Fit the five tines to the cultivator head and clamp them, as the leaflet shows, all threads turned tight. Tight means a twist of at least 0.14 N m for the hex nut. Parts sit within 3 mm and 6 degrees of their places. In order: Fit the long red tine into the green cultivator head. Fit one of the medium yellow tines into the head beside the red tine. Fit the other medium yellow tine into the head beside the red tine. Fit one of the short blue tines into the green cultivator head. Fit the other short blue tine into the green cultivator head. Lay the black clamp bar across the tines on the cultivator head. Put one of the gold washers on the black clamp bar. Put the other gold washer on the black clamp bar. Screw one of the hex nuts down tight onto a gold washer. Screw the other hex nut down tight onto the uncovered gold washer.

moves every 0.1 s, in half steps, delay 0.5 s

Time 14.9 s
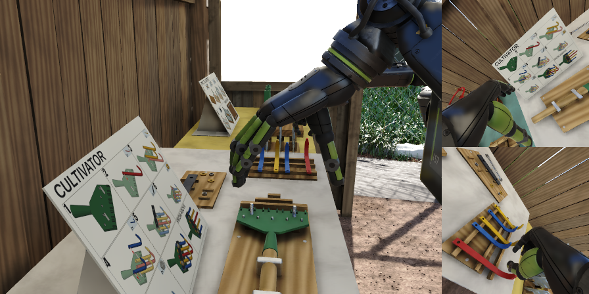C517 R568585569501594533401496515011t515529624i515565625m506543574r490540566l478539559e667538560 L522547368501600500599499484096t515512623i521394624m504394625r487393622l472396602e577543311

R509536498
R512554498
R514568498
R513570500
R507566499
R502552499
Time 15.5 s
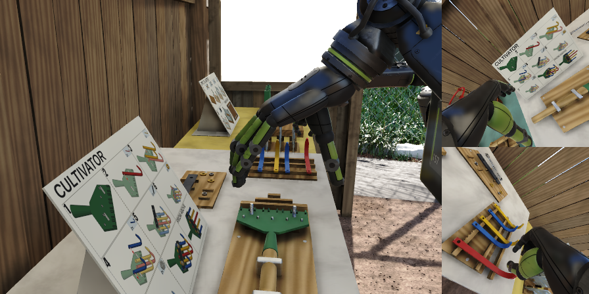C517 R569587569501594533401496515011t515529624i515565625m506543574r490540566l478539559e668537559 L522547368501600500599499485096t515512623i521394624m504394625r487393622l472396602e578543311

R500536500
R500520500
hold
hold
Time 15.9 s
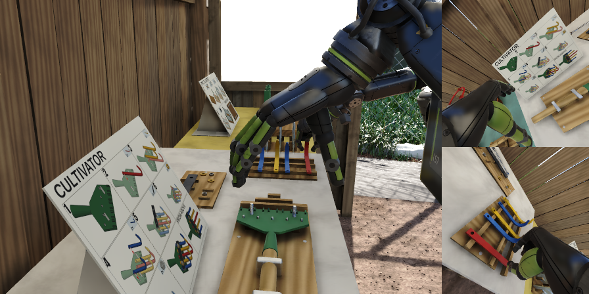C517 R572602569501594533401496515011t515529624i515565625m506543574r490540566l478539559e668537559 L522547368501600500599499484096t515512623i521394624m504394625r487393622l472396602e578543311

hold
hold
hold
R497496500
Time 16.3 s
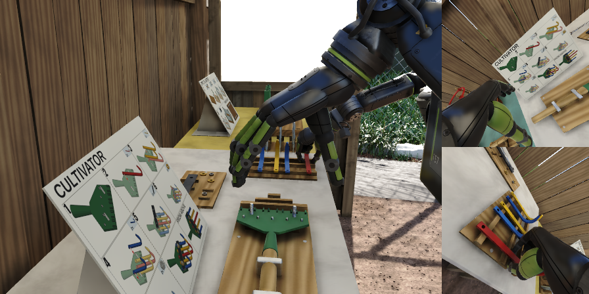C517 R572609569501594533401496515011t515529624i515565625m506543574r490540566l478539559e667538560 L522547368501600500599499484096t515512623i521394624m504394625r487393622l472396602e578543311

hold
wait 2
Rt500505500i500496500
R500500500
Ri500496500
